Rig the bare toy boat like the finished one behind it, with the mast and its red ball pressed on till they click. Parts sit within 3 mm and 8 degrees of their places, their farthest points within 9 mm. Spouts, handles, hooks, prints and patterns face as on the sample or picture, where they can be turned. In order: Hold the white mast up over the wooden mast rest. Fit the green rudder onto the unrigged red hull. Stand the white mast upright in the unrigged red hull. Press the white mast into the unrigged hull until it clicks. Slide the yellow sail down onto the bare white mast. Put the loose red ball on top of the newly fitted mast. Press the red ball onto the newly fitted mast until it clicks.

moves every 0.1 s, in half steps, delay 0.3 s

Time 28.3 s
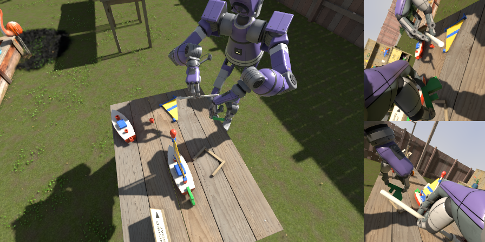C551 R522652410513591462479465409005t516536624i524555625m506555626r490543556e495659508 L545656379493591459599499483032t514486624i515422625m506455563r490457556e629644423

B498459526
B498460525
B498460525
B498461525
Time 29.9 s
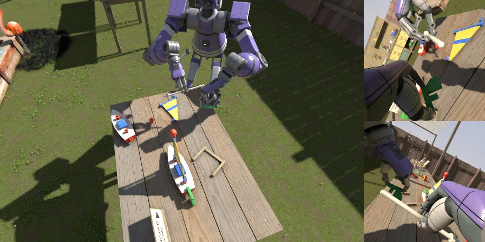C551 R506652421523591467505465407005t516536624i524555625m506555626r490543556e453659508 L537656398505591459599499511032t515486624i515423625m506455563r490457556e606644463

B499473517
B499474517
B498475516
B498476515
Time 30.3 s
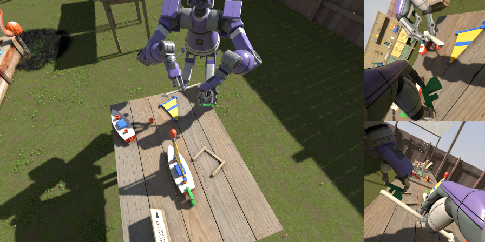C551 R502652423525591468510465407005t516536624i524555625m506555626r490543556e445659507 L535656401507591459599499516032t515486624i515423625m506455563r490457556e600644470

B498478514
B499479513
B499480513
Lt503479497 B499481512
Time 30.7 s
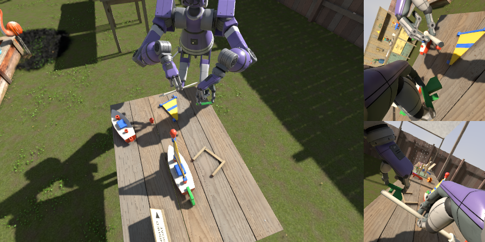C551 R499652424527591469515465408005t516536624i524555625m506555626r490543556e438659505 L533656404509591459598499521032t515486624i515423625m506455563r490457556e595644476

B499483511
B499484510
B499486510
B499487509
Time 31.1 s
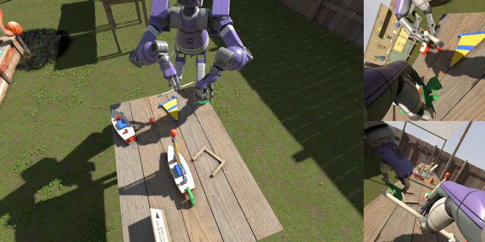C551 R497652425528591470518465408005t516536624i524555625m506555626r490543556e432659504 L531656406511591460597499524032t515486624i515423625m506455563r490457556e590644480

Lt500479496 B499488508
B499489507
B499491506
B500492505
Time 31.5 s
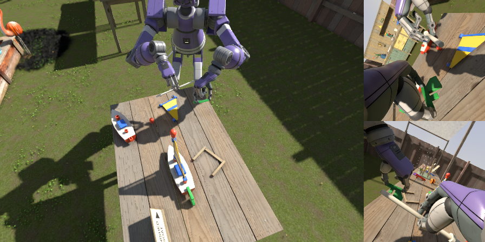C551 R495652425529591471520465409005t516536624i524555625m506555626r490543556e428659502 L530656407512591460596499527032t517486625i515423625m506455563r490457556e587644483

B500494504
B500495503
B500496502
hold
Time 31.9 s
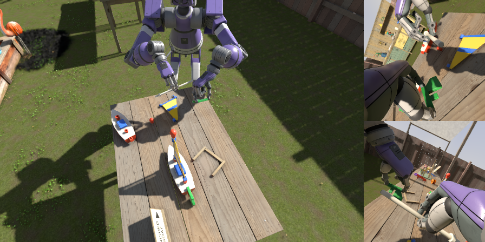C551 R494652426529591472522465409005t516536624i524555625m506555626r490543556e426659502 L529656409513591460596499529032t516486624i515423625m506455563r490457556e585644485

hold
B500499501
B500498502
B500496503
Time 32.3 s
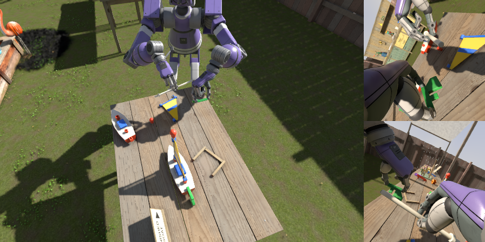C551 R493652426529591472523465409005t516536624i524555625m506555626r490543556e425659501 L528656409513591460596499530032t516486624i515423625m506455563r490457556e584644486

B500495503
B500493504
B500492505
B501491506
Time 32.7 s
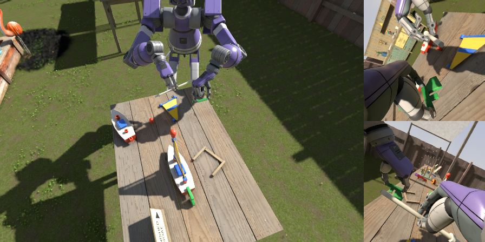C551 R493652426529591472523465409005t516536624i524555625m506555626r490543556e424659501 L529656409513591460595499530032t516486624i515423625m506455563r490457556e583644486

B501490506
B501488507
B501487508
B501485510
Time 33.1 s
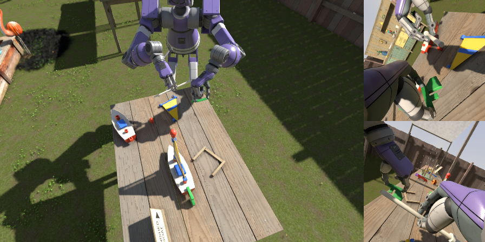C551 R492652426530591472525465410005t516536624i524555625m506555626r490543556e422659500 L528656409514591461595499531032t516486624i515423625m506455563r490457556e581644488

B501483510
B501482511
B501481512
B501480513
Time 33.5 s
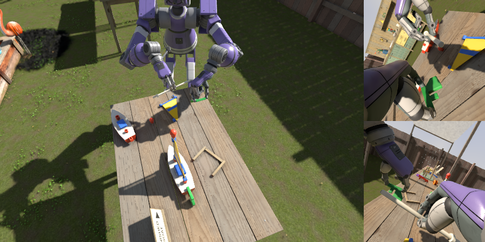C551 R491652425530591473527465410005t516536624i524555625m506555626r490543556e419659498 L526656410514591461594499533032t516486624i515423625m506455563r490457556e578644489

B501479513
B502478514
B502477515
B502475516
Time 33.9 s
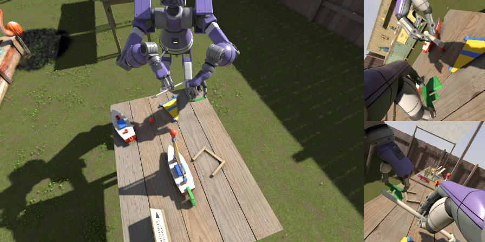C551 R488652425531591474530465411005t516536624i524555625m506555626r490543556e414659495 L524656411516591461593499537032t516486624i515423625m506455563r490457556e573644492

B502474516
Lt500479496 B502472517
B502472517
B502470519
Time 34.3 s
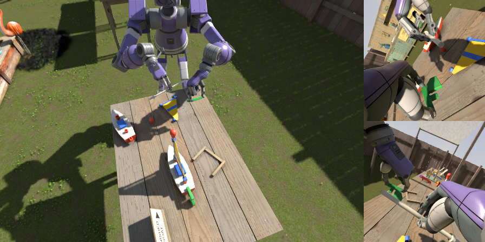C551 R485652424532591476533465413005t516536624i524555625m506555626r490543556e408659491 L522656411517591462591499540032t516486624i515423625m506455563r490457556e568644494

B502470519
B502468520
B503467521
B503466521
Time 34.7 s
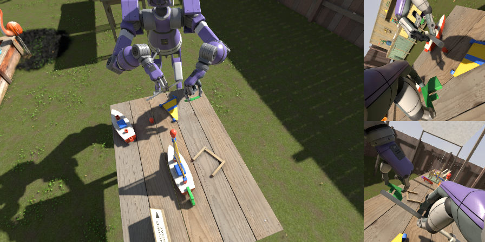C551 R481652423534591477538465414005t516536624i524555625m506555626r490543556e401659486 L519656412519591463589499545032t515486624i515423625m506455563r490457556e560644497

B503466522
B503465522
B503464523
B503463523
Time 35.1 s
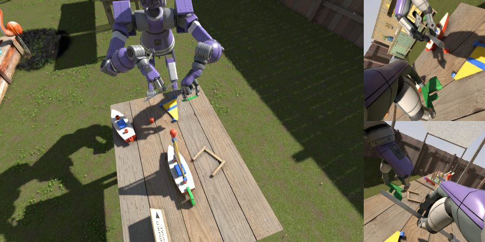C551 R477652422535591479543465417005t516536624i524555625m506555626r490543556e393659480 L515656413521591464587499550032t515486624i515423625m506455563r490457556e551644501

B503462524
B503461524
B503460525
B503460525
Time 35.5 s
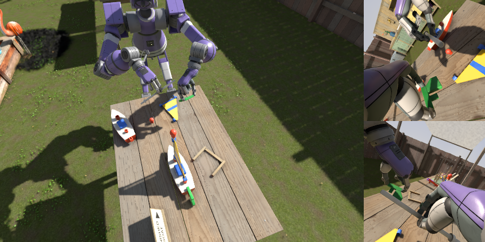C551 R473652420536591482548465420005t516536624i524555625m506555626r490543556e385659472 L511656413524591466583499556032t515486624i515423625m506455563r490457556e542644503

B503459526
B503460526
B504459526
B504458526
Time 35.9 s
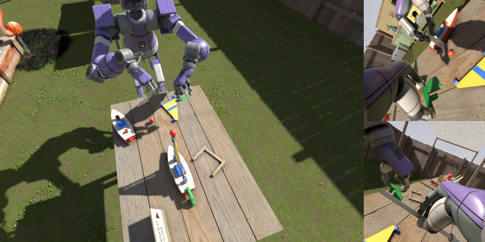C551 R468652417537591484554465423005t516536624i524555625m506555626r490543556e377659463 L507656414526591467579499561032t515486624i515423625m506455563r490457556e531644506

B504458526
B503458526
B503458527
B503457527
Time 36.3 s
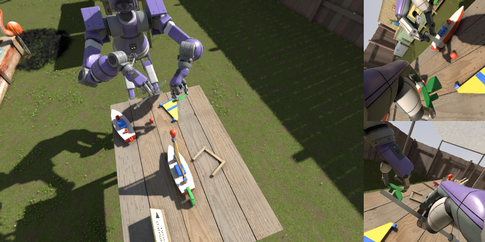C551 R464652415538591487558465427005t516536624i524555625m506555626r490543556e369659454 L503656414528591469575499566032t515486624i515423625m506455563r490457556e519644507

B504457527
B504456527
B504456528
B504456528
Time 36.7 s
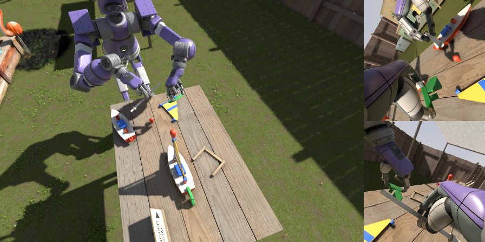C551 R458652411539591490565465432005t516536624i524555625m506555626r490543556e361659443 L497656414531591472569499573032t515486624i515423625m506455563r490457556e507644508

B503457527
B503455528
B504456528
B504456528
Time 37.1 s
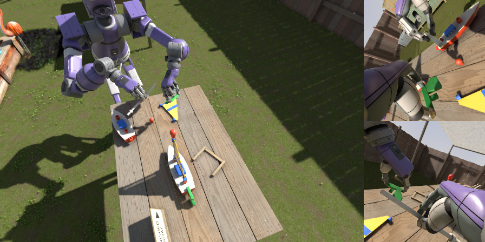C551 R454652408540591493569465437005t516536624i524555625m506555626r490543556e355659431 L493656413533591474564499577032t515486624i515423625m506455563r490457556e495644508

B504456528
B504456527
B504457527
B503458526
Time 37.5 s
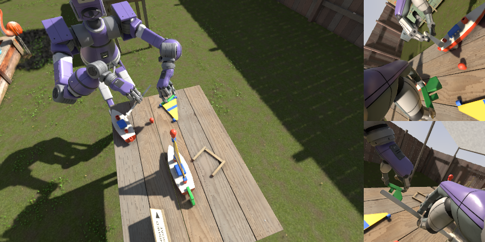C551 R449652403540591496574465443005t516536624i524555625m506555626r490543556e349659419 L487656412535591477556499583032t515486624i515423625m506455563r490457556e483644506

B503457527
B503458527
B504458527
B504458527
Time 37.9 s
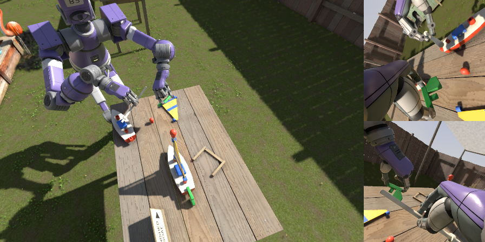C551 R446652399541591499578465448005t516536624i524555625m506555626r490543556e344659407 L483656410536591479551499586032t515486624i515423625m506455563r490457556e471644504

B503459525
B503460525
B503460525
B503461525
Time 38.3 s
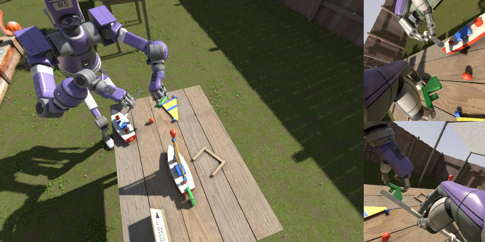C551 R442652394541591503582465455005t516536624i524555625m506555626r490543556e340659395 L479656408538591483543499590032t515486624i515423625m506455563r490457556e459644501

B503462524
B503463523
B503463523
B503464522
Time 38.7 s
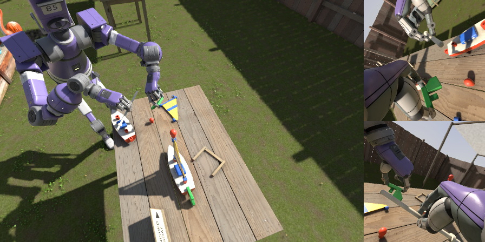C551 R439652389540591505585465461005t516536624i524555625m506555626r490543556e337659383 L474656406539591485536499593032t515486624i515423625m506455563r490457556e448644498

B503465522
B503466522
B503466522
B502467521
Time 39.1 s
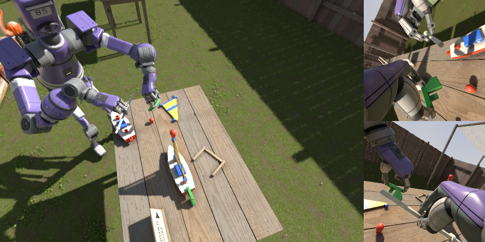C551 R437652385540591508588465467005t516536624i524555625m506555626r490543556e336659372 L471656404540591488530499595032t515486624i515423625m506455563r490457556e439644494

B502469519
B502470519
B502471518
B502471518
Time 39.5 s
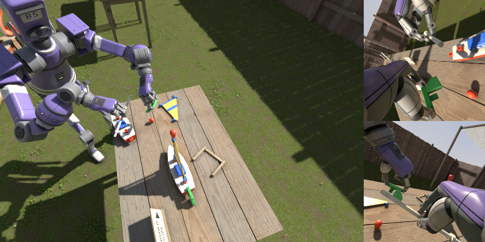C551 R435652381539591511589465472005t516536624i524555625m506555626r490543556e335659361 L468656402541591490524499597032t515486624i515423625m506455563r490457556e430644489

B502472517
B502474517
B502475516
B502476515
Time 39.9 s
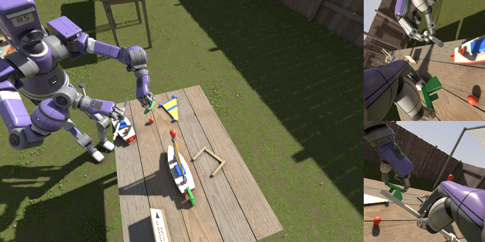C551 R433652377539591513591465477005t516536624i524555625m506555626r490543556e335659352 L465656400541591493519499598032t515486624i515423625m506455563r490457556e423644485

B502478514
B502479513
B501480512
B501481512
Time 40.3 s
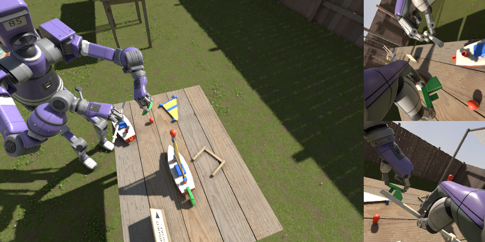C551 R432652374538591514592465481005t516536624i524555625m506555626r490543556e335659345 L463656398541591494515499599032t515486624i515423625m506455563r490457556e417644481

B501482511
B501484510
B501486509
B501487508
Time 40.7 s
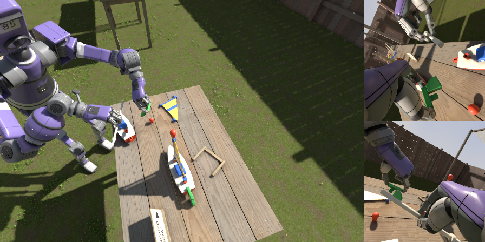C551 R431652371537591516592465485005t516536624i524555625m506555626r490543556e335659338 L461656397542591496511499599032t515486624i515423625m506455563r490457556e412644478

B501488507
B501490506
B501491506
Lt502479497 B500493505
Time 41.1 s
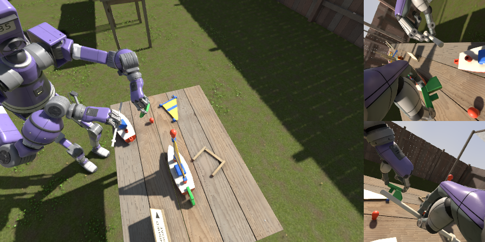C551 R431652369537591517593465487005t516536624i524555625m506555626r490543556e335659334 L460656396542591497508499600032t515486624i515423625m506455563r490457556e409644476

B500494504
B500495503
hold
B500498501
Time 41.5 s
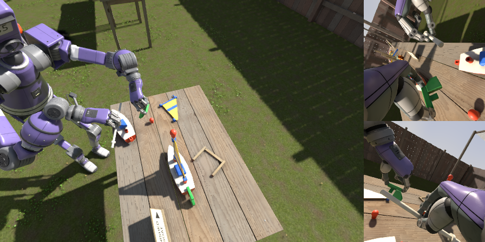C551 R431652368537591517593465489005t516536624i524555625m506555626r490543556e336659331 L459656395542591498507499600032t515486624i515423625m506455563r490457556e407644474

hold
hold
hold
R502494492 L496504495500496496500
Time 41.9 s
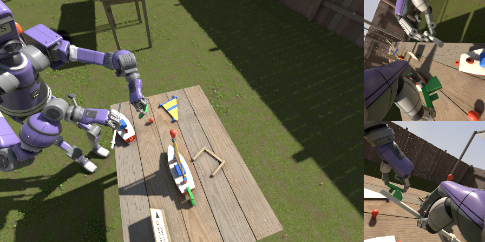C551 R431652368537591518593465489005t516536624i524555625m506555626r490543556e336659330 L459656394542591498506499600032t515486624i515423625m506455563r490457556e406644473

R504484481499496502500 L490508489503494490500
R509468461498494503500 L480512479506488482500
R515454444495490504500 L474516470507484476500
R520442428495490504500 L468520464507482472500
R521438422495488504500 L468520464507480472500
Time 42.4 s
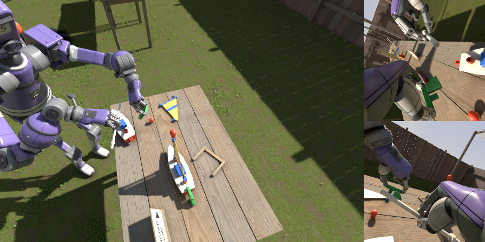C551 R431651366536592518593465490005t516536624i524555625m506555626r490543556e336658329 L458657394545590500504498600032t515486624i515423625m506455563r490457556e406645473

R519440425495488504500 L466518463507480469500
R515448437495490504500 L468518464509480470500
R512462453496494502500 L467520462509478470500
R507478472497496501500 L469518463507478472500
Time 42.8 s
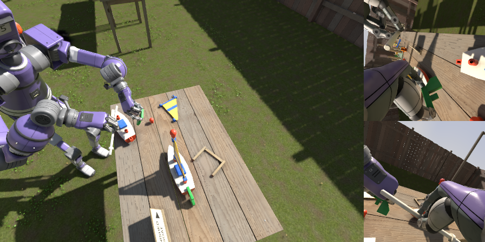C551 R434640352532593517595468498005t516536624i524555625m506555626r490543556e338647325 L453660387559580511490494599032t515486624i515423625m506455563r490457556e404649471

R504492489 L470518464507478472500
L470520464509478470500
L472522465510478471500
L472524465509478473500
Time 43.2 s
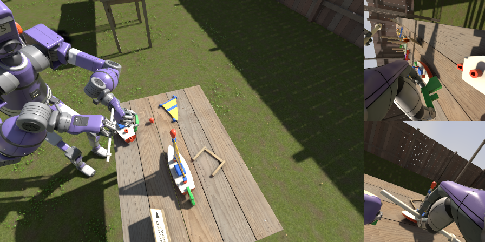C551 R437632342529594517595470504005t516536624i524555625m506555626r490543556e341639325 L447663381572565524474492596032t515486624i515423625m506455563r490457556e402653462

L476526467509478473500
L476528470509478473500
L482532475509478473500
L487534483510482476500
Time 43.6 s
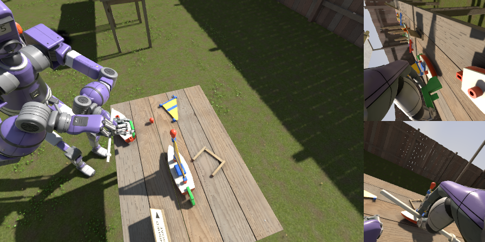C551 R437632342529594517595470505005t516536624i524555625m506555626r490543556e341639325 L442667375578550538460493591032t515486624i515423625m506455563r490457556e398656449

L493532491508488484500
L498524496
L500514500
L500506500500500500500
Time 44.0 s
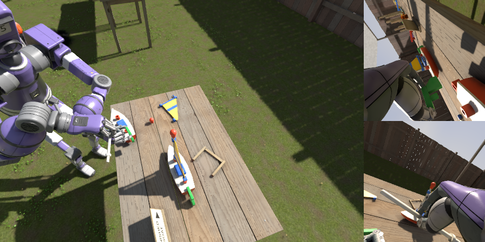C551 R437632342529594516595470505005t516536624i524555625m506555626r490543556e341639325 L437673369578530555444497582032t515486624i515423625m506455563r490457556e392659437

hold
L500500500
hold
L501504503
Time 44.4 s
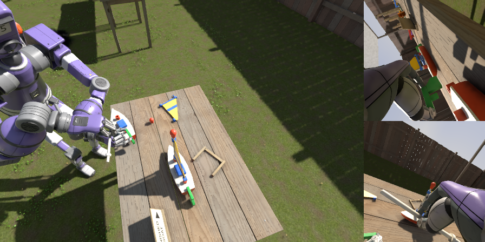C551 R437632342529594516595470505005t516536624i524555625m506555626r490543556e341639325 L437676369578527557442498581032t515486624i515423625m506455563r490457556e390660435

L499510502497502501500e504498505
L499516502
L499518502
L499522502
L500518500
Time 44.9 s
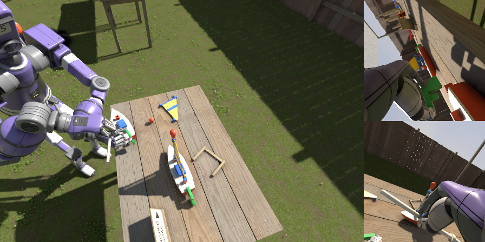C551 R437632342529594516595470505005t516536624i524555625m506555626r490543556e341639325 L437677369578527556442498581032t515486624i515423625m506455563r490457556e390660436

L501514498
L500512500
L500510500
L500510500
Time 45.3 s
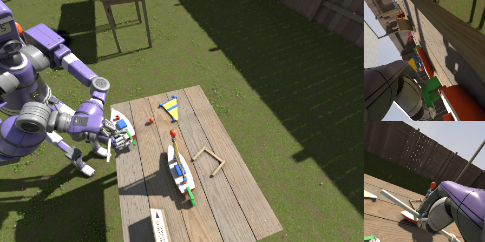C551 R437632342529594516595470505005t516536624i524555625m506555626r490543556e341639325 L437681369578528556442499582032t515486624i515423625m506455563r490457556e390661436

L500508500
hold
hold
hold
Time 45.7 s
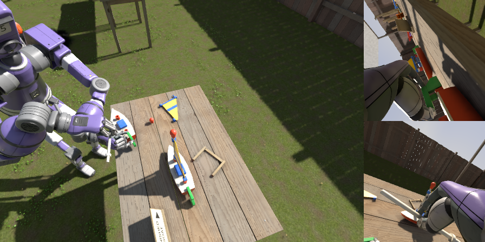C551 R437632342529594516595470505005t516536624i524555625m506555626r490543556e341639325 L437683369578528556442499582032t515486624i515423625m506455563r490457556e389662436

L500504500501500498500
L500510500
L500514500501500498500
L500512500499500497500t500484498i502516497
L500506500499500497500t500495500i501506500
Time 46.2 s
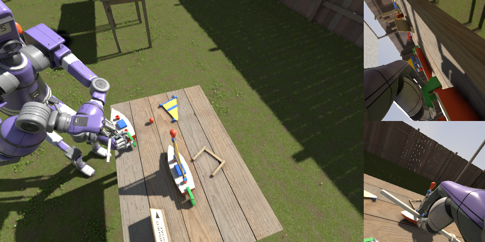C551 R437632342529594516595470505005t516536624i524555625m506555626r490543556e341639325 L437684369578527556442499582032t516486624i515423625m506455563r490457556e389662436

Lt500501500i500499500
Lt500501500i500499500
Lt500501500i500498500
Lt500502500i500498500
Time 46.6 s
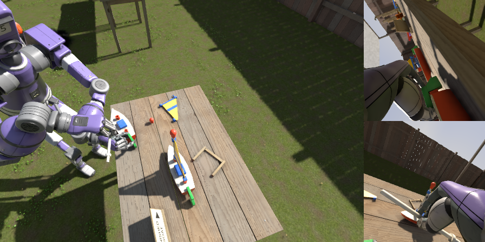C551 R437632342529594516595470505005t516536624i524555625m506555626r490543556e341639325 L437686369579526556442500582033t515486625i515423625m506455563r490457556e388663436

Lt500504500i500495500m500500502r500501501
Lt500503500i500496500m500501505r500502505
Lt500501500i500498500m500500506r500503507
Lm500500506r500502506
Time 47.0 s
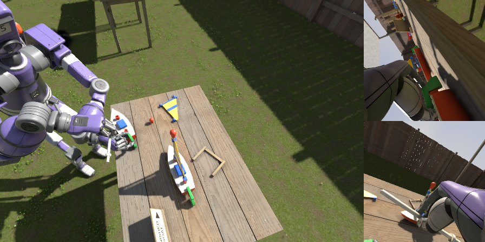C551 R437632342529594516595470505005t516536624i524555625m506555626r490543556e341639325 L437686369579526556442500582037t515489625i515420626m506455563r490457556e388663436

Lt500499500m500500505r500501505
Lm500501504
Lm500501503
Lr500500501
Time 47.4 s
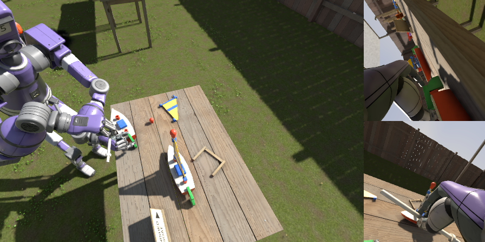C551 R437632342529594516595470505005t516536624i524555625m506555626r490543556e341639325 L437686369579526556442500582040t515491625i515416626m506455569r490460563e388663436

hold
R499500502502500501500 L498500499
R496502507505498503500 L493492496
R492506516510494506500 L488480493t500498500i500502500
R487510534518490509500 L482462494494502506500t500493500i500508500
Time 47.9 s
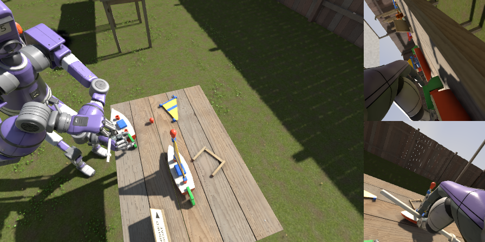C551 R437632342529594517595470505005t516536624i524555625m506555626r490543556e341639325 L437686369579526556442500582039t515490625i515416626m506457574r490460566e388663436

R481514547526486511500 L480454502487504513500t499489500i500512500
R477514554530482513500 L490460524480504521500t499490500i500511500
R476514556530482516500 L503474550476504525500t500496500i500506500e530502567
R477514558532482517500 L511484567473504526500t500497500e532506587
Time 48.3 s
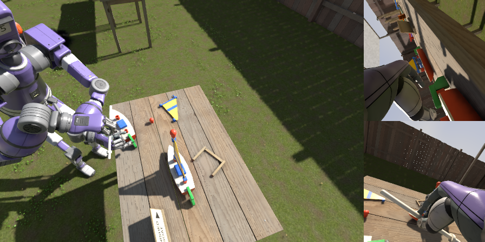C551 R435633347523593527596474507005t516536624i524555625m506555626r490543556e341640325 L434681368579530554443500582033t515486625i515421626m506457574r490460566e389663436

R478514557532482517500 L514490571473504526500t500499499i500504499
R479514555532480517500 L513494573474504529500t501493498i501509498m500500499r500500499
R480514553532480517500 L511496574472504528500t500499500i500502500m500500501r500499500
R482516554532482517500 L511500579473504526500t500500501i500497501m500500501
